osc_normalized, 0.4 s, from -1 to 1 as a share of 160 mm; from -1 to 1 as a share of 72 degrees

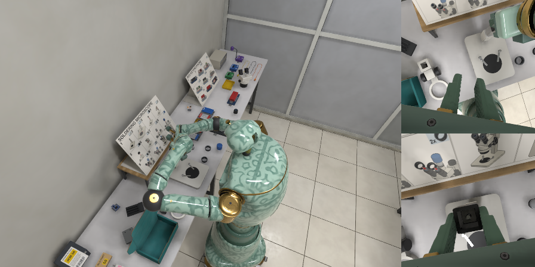R 521 -104 217, 35 0 -94, -1 -100 0, 35. L 410 38 356, 28 -16 -95, -52 -86 -1, 22. Base. Camera -8 718 1443, 26 -61 -75, -92 -40 1

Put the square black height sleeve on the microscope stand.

[0.002, 0.000, -0.339, 0.000, 0.000, 0.000, 0.55, 0.000, 0.000, 0.000, 0.000, 0.000, 0.000, 0.61, 0.000, 0.000, 0.000]
